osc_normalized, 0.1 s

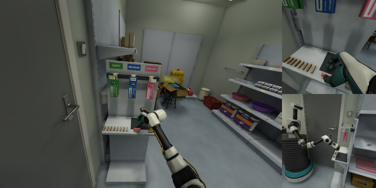R 643 -419 84, 28 42 -86, 85 -52 2, 26, tips 15 27 124, 24 68 125, 7 68 125, -10 40 66, -21 39 59. Base. Head -35 16. Camera 159 -58 602, 73 -54 -41, -56 -82 10

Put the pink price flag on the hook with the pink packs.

[0.003, -0.003, -0.011, 0.000, 0.000, 0.000, 0.46, 0.000, 0.000, 0.000, 0.000, 0.000, 0.000, 0.000, 0.000, 0.000, 0.000, 0.000, 0.000, 0.000, 0.000, 0.000, 0.000, 0.000, 0.000, 0.000, 0.000]
